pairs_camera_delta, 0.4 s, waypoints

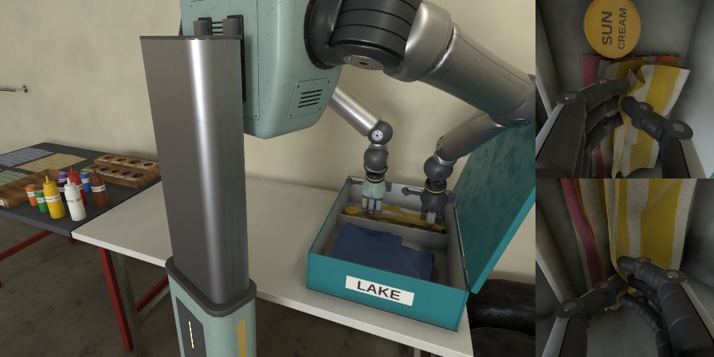R 548 140 1099, 23 73 64, 39 -67 63, 0, tips 0 -8 144, 23 1 146, 0 9 148, -23 -2 144. L 380 105 1174, 17 74 66, 42 -66 62, 0, tips 0 5 143, 23 -4 144, 0 -11 148, -23 -5 145. Base. Camera 648, -1 -91 -41

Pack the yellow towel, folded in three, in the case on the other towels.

R: position x=-3 y=-9 z=-15 rotation rx=-0.7 ry=-0.1 rz=+0.2 grip=+39 thumb thumb_x=+0 thumb_y=-21 thumb_z=+0 index index_x=+0 index_y=+23 index_z=+0 middle middle_x=+0 middle_y=+19 middle_z=-1 ring ring_x=+0 ring_y=+25 ring_z=+3 | L: position x=-5 y=-9 z=-14 rotation rx=-0.8 ry=-0.2 rz=+0.6 grip=+39 thumb thumb_x=+0 thumb_y=+25 thumb_z=+3 index index_x=+0 index_y=-24 index_z=+2 middle middle_x=+0 middle_y=-17 middle_z=-1 ring ring_x=+0 ring_y=-23 ring_z=+2 | base forward=+0 left=+0 turn_left=+0.0
